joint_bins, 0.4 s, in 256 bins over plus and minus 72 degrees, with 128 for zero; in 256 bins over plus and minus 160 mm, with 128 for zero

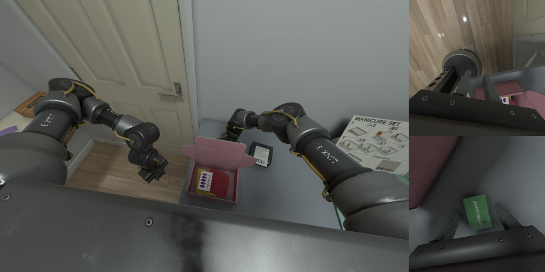R joints 73 -4 -134 49 -42 24 -161, 536 -63 22, -16 14 -98, 68 73 -1, 80. L joints 78 35 -120 136 -70 -33 68, 294 246 145, 0 0 -100, 86 -50 0, 28. Torso joints 900. Base. Head 8 56. Camera 121 10 783, 55 8 -83, 14 -99 0

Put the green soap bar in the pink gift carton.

127 128 128 126 129 129 128 186 128 128 128 128 128 128 128 66 128 128 128 128 128 128
